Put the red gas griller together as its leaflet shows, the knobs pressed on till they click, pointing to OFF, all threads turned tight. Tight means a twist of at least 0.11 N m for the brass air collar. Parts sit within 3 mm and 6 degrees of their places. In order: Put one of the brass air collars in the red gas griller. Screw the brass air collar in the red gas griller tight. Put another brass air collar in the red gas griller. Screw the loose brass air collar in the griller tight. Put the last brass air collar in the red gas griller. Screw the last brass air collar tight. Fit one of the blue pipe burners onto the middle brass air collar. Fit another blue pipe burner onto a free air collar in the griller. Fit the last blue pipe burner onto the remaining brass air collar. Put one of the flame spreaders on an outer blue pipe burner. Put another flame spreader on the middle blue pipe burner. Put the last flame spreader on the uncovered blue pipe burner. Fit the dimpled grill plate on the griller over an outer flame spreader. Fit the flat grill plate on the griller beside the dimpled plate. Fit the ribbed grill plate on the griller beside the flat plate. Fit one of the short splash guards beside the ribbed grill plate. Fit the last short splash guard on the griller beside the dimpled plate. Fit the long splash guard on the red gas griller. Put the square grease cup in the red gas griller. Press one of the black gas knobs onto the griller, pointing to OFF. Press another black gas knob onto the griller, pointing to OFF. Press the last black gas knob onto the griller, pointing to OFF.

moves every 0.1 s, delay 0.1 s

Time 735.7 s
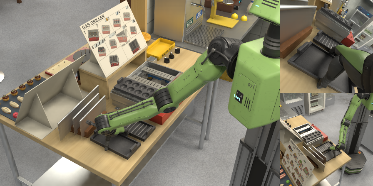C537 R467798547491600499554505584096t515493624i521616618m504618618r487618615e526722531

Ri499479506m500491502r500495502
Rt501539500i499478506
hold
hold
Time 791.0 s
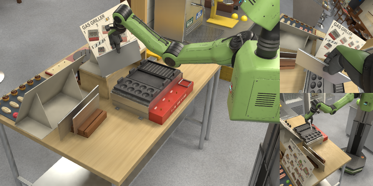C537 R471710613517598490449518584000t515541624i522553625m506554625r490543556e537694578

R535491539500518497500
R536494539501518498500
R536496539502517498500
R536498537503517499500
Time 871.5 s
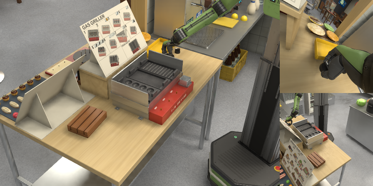C537 R542789735498600504454496588029t515524624i524569625m506569625r490540559e617704729

R493459488506512501500t502523493i499487497m500488496
R491464486504515501500r500501499
R491468485502516502500
R491473485500517504500r500501499
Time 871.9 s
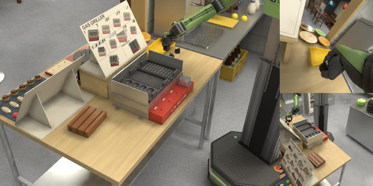C537 R539769731497599513470487594029t515525624i525568626m506569625r490541557e613701730

R492475486500516505500
R493475486499515506500t502520495i498490497m499490497r500501499
R493475486499515507500t502516496i498492497m499491497
R492473486499515507500
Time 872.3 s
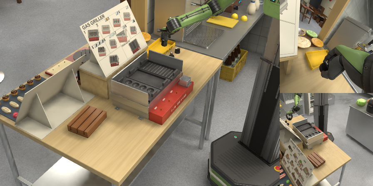C537 R535758724493599514493486599029t515524624i525568626m506569625r490543556e606702725

R493472487500514506500
R496481492500508503500i499491498m500492497
R499493498500503501500
hold
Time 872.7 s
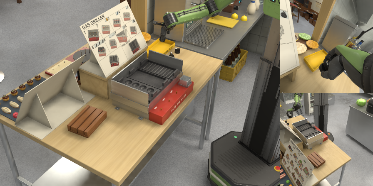C537 R532748719487598515513487598029t515524624i524568625m506568625r490543555e601701721

hold
R500500500
hold
B500500503
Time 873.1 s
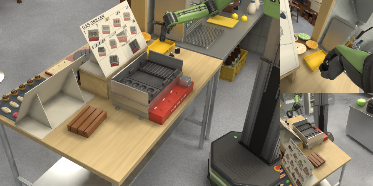C537 R532748720487598515513487598029t515524624i524568625m506569625r490543555e601701721

B500500511
B500500523
R500499499 B500500535
R500499498 B500500546
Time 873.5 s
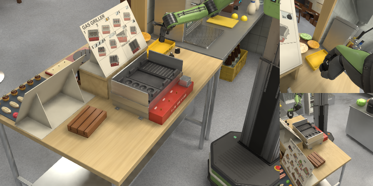C537 R531748717487598515511487598029t515524624i524568625m506569625r490543555e599701718

B500500557
R500500499 B500500565
R500500499 B500500572
B500500576
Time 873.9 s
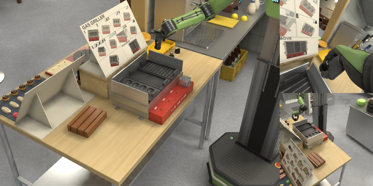C537 R523748690484598512495487599029t515524624i524568625m506569625r490543555e591701704

B500500579
B500500579
B500500580
B500500577
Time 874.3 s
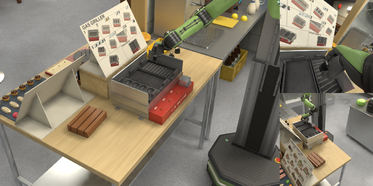C537 R520748653482598508472487595029t515524624i524568625m506569625r490543555e583701682

B500500572
B500500565
B500500557
B500500546
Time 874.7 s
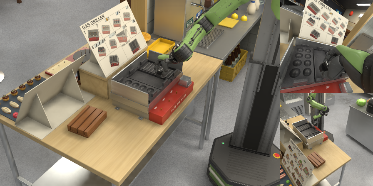C537 R525748618481598504453487587029t515524624i524568625m506569625r490543555e580701660

B500500536
B500500524
R500500501 B500500512
hold
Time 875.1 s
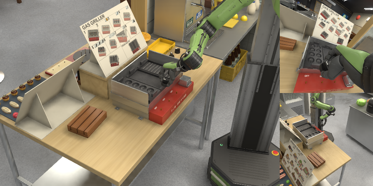C537 R531748601480598502443487581029t515524624i524568625m506569625r490543555e581701648

hold
hold
R500500500
hold
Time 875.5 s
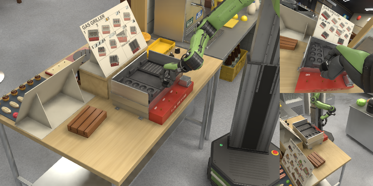C537 R531748600480598502443487581029t515524624i524568625m506569625r490543555e581701648

hold
R500501500
R500506500e500506500
R501514500e500515500
R501522500e501521500
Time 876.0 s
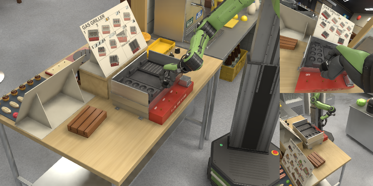C537 R531750600480598502443487581029t515524624i524568625m506569625r490543555e581701648

R500526499e501523500
R500526499e501523499
R500523499e500523500
R500517499e499521500
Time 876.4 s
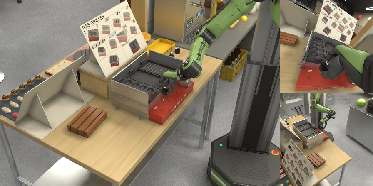C537 R531761600481598502443487581029t515524624i524568625m506569625r490543555e581711648

R500508500e499513500
hold
hold
hold
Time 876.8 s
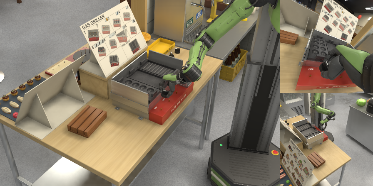C537 R531764600480598502443487581029t515524624i524568625m506569625r490543555e580717648

R501501500
hold
R500505496499505499500
R501511491497512498500
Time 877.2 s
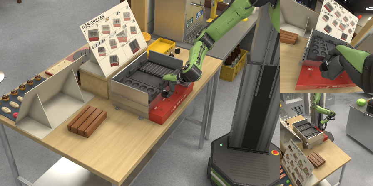C537 R531764600480598502443487581029t515524624i524568625m506569625r490543555e581717648

R501515487497516496500
R501515487499517495500t501519495i498490498m500490497
R500513490501515493500t501522494i498489497m500489496
R500511494503513491500t501524493i498488497m500488496
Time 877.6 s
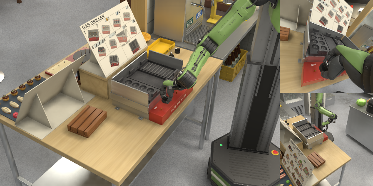C537 R531770595487599503463492592029t515524624i524568625m506569625r490543555e583717636

R500511497503512492500t502524493
R501513498501511496500
R501510499500508499500
R501504500
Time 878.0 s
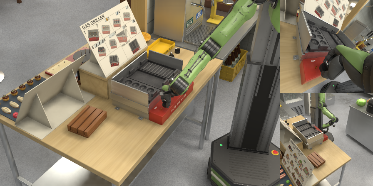C537 R532776594497600508478492597029t515524624i524568625m506569625r490543555e583713623

hold
hold
R493501499499500499500
R486502497497501498500
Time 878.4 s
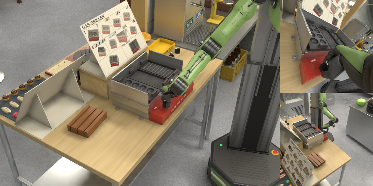C537 R532776594498600507480492598029t514524624i524568625m506569625r490543555e584713621

R483502496497501498500
R486502497497501499500
R492502499498501499500
R498503500
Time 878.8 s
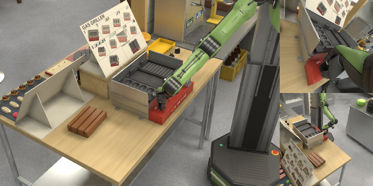C537 R525777593500600503481497598029t515524624i524568625m506569625r490543555e581707616

R500504500499500500500
R501505500
R500504500
R500504500
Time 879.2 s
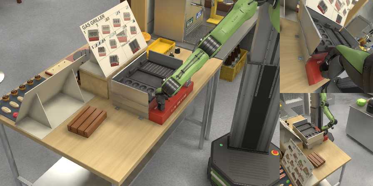C537 R525779593501600502481498598029t515524624i524568625m506569625r490543555e581706614

Rt503520494i498490497m500489496
Rt503516496i498491498m500491497
R500500500500500500500
hold
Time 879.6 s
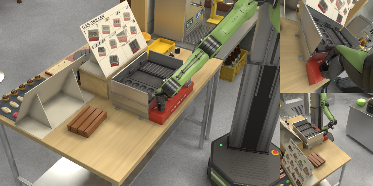C537 R525780593501600502481499598029t515524624i523568625m507568625r490543555e581706614

Ri499491498
Rt502520494i499490497m499490496
R500502500t502525492i499487496m499488495
R500504500499500500500i498487496
R500507500t502526492
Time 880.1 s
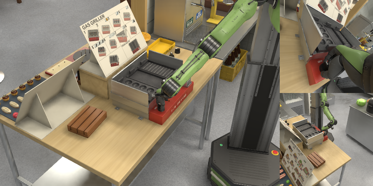C537 R525780593501600501481499598029t516524624i524567625m506568625r490543555e581706614

R500509501499500501500
R501510501499500501500
R501512501499500500500t503529490i498486496m500486495
R501512501t504532488i498484495m500485494
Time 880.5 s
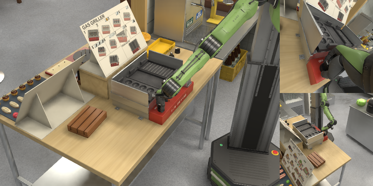C537 R525782593499600499482501598028t515524624i523567625m506568624r490543555e581706613

R500510501t504535486i498482494m500483494
R500503500
R501496500502500499500
R500496500502500499500
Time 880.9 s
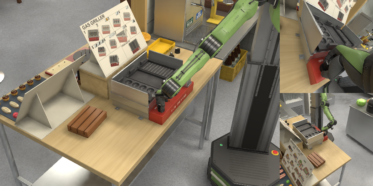C537 R525782593500600500482500598028t515525624i523567625m506568624r490543555e581705613

Rt503532488i498484495m500484494
Rt503533488i498483495
Rt503535487m499483493
R500497500i498482494
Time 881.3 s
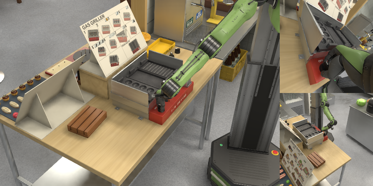C537 R525782593501600501482500598028t516525624i524567625m506568625r490543555e581706613

R500498500t503534487
R500500501t502526492i498486496m500487495
Rt501509498i499496499m501495499
Rt500499500i500501500m500501500
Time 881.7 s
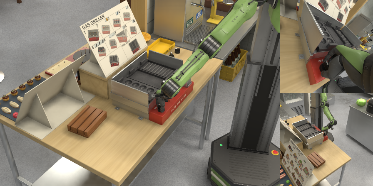C537 R525782593501600501482500598028t515525624i524567625m505568625r490543555e581706613

Rt500498500i500502500m500502500
Rt500498500i500504500m500503500
R501500500t500497500i500504500m500504500
Rt500491500i500509500m500509500r500498504
Rt500493500m501507500r500499505
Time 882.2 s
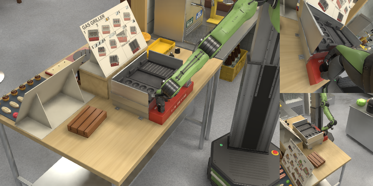C537 R525781593501600501482500598036t515521624i524571625m505572625r490543555e581706613

Rt500496500m501504500r500500506
Ri499501500r500499506
R501499500t500501500
R507494502503499502500r500499503
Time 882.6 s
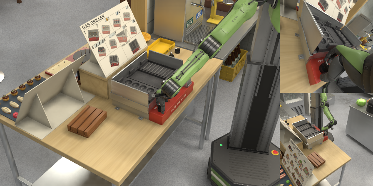C537 R525782593501600501482500598049t515514624i524578625m506578625r490542562e581706613

R514489504505498503500t500499500i500502500m500502500
R521489507506497504500r500500501
R523492509504496504500
R521496509501493506500
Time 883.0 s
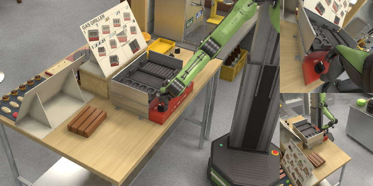C537 R530778595497600506479493598051t515514624i524580625m506580625r490541565e583713621

R517498507497490508500
R517499508495488509500
R520498509494489508500
R526497511493489507500
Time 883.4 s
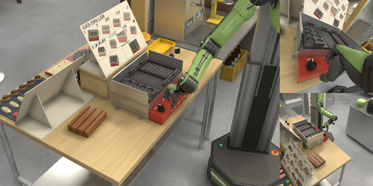C537 R537777598487599504469492595052t515514624i524580625m506580625r490541566e587721638

R532497513492490506500
R540497516491491504500
R546497519491492502500
R549498521491494500500
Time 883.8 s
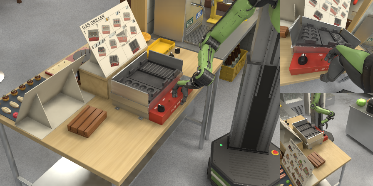C537 R550775603476596489454499589052t515514624i524580625m506580625r490541566e591724657

R551499521491496497500
R551501521492498495500
R550502521494500493500
R545506518496502492500
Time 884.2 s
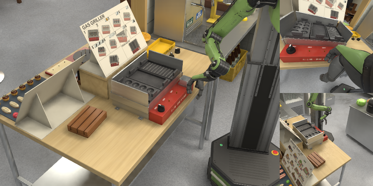C537 R571774612480595475448512585052t515514624i524580625m506580625r490541566e598724675

R538509515498502492500
R524507508499501494500
hold
hold
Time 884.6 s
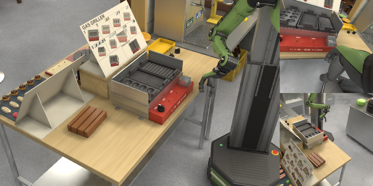C537 R587776619489595471452520585052t515514624i524580625m506580625r490541566e607726683

hold
hold
hold
B500500495
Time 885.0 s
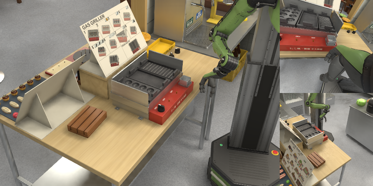C537 R587777618489595471452521585052t515514624i524580625m506580625r490541566e607726683

R500500500 B500500487
B500500476
R500500501 B500500467
R500500501500501500500 B500500458
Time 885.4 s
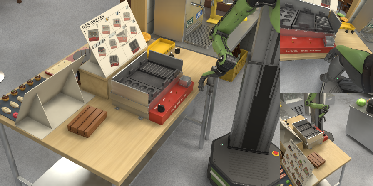C537 R585777623488595472456521587052t515514624i524580625m506580625r490541566e608726686

R500500501 B500500449
B500500441
B500500435
B500500429
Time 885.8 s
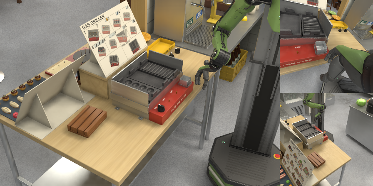C537 R581777639483595474471520593052t515514624i524580625m506580625r490541566e613726696

B500500424
B500500421
B500500419
B500500416
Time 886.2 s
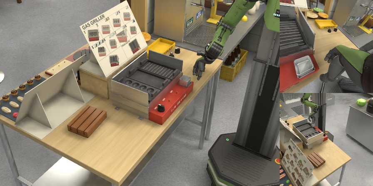C537 R579777662478595478492520598052t515514624i524580625m506580625r490541566e623726711

R501500501 B500500415
B500500417
B500500420
B500500423
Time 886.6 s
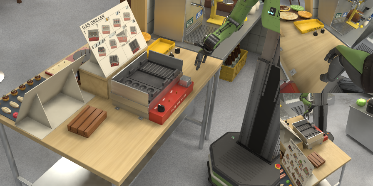C537 R584777687473595484516520597052t515514624i524580625m506580625r490541566e638726724

B500500427
R499499500 B500500432
B500500439
B500500447
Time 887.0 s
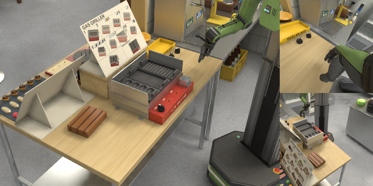C537 R592777708471595490536520591052t515514624i524580625m506580625r490541566e653726732

R500500499 B500500455
B500500464
B500500473
R499500500 B500500483
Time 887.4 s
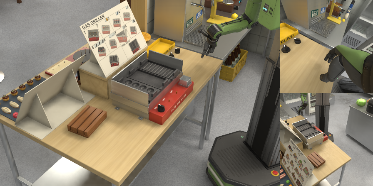C537 R599777718470595494547521586052t515514624i524580625m506580625r490541566e663726735

B500500492
hold
hold
hold
R485501508503499499500
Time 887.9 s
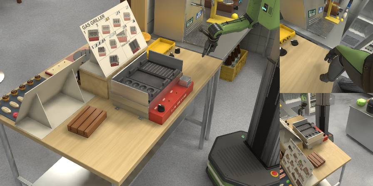C537 R600777720470595495549520585052t515514624i524580625m506580625r490541566e666726736

R468502517506498498500
R457503522507498497500
R454502524507498496500
R452500525506499495500
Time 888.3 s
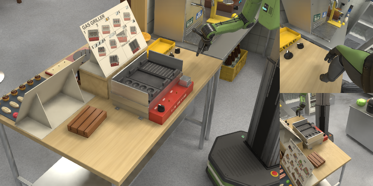C537 R589778726472596500548514587052t515514624i524580625m506580625r490541566e656727736

R453500526505500494500
R455500525504502493500
R458500524502505492500
R463500521500507491500
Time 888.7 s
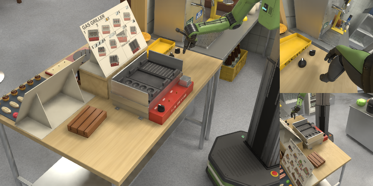C537 R572778736480598507548504588052t515514624i524580625m506580625r490541566e636727733

R469501518499508490500
R474503515497508491500
R478504513496507493500
R481510512496505495500
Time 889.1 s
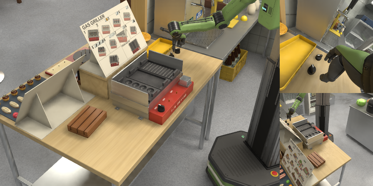C537 R557779744495600507557497582052t515514624i524580625m506580625r490541566e616723727

R484514511496503498500
R491511506497501500500
R497504502
R500500500
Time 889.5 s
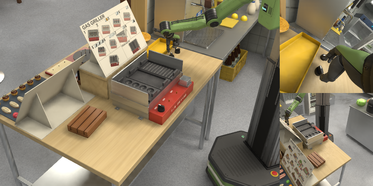C537 R549784749501600501562499579052t515514624i524580625m506580625r490541566e605718723

hold
R500502500
R501514501499501501500
R503525502498503501500
